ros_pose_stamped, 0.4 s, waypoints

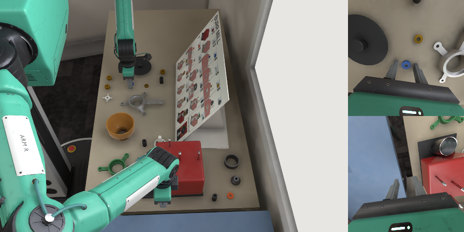R 441 -379 920, 0 -1 -100, 1 100 -1, 39. L 294 266 753, -1 -1 -100, 0 -100 1, 42. Base. Camera 457 -802 1887, 2 61 -79, 100 -3 0
right_pose: {position: {x: 0.4407, y: -0.3793, z: 0.9196}, orientation: {x: -0.006, y: -1.000, z: 0.003, w: 0.000}}
right_gripper: {position: 0.0393}
left_pose: {position: {x: 0.2942, y: 0.2660, z: 0.7526}, orientation: {x: 1.000, y: 0.001, z: -0.004, w: 0.003}}
left_gripper: {position: 0.0422}
base: {forward: 0.0000, left: 0.0000, turn_left: 0.000}

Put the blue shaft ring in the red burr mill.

right_pose: {position: {x: 0.4401, y: -0.3785, z: 0.9198}, orientation: {x: -0.006, y: -1.000, z: 0.003, w: 0.000}}
left_pose: {position: {x: 0.2943, y: 0.2660, z: 0.7522}, orientation: {x: 1.000, y: 0.000, z: -0.001, w: 0.000}}
left_gripper: {position: 0.0143}
base: {forward: 0.0004, left: -0.0004, turn_left: 0.000}
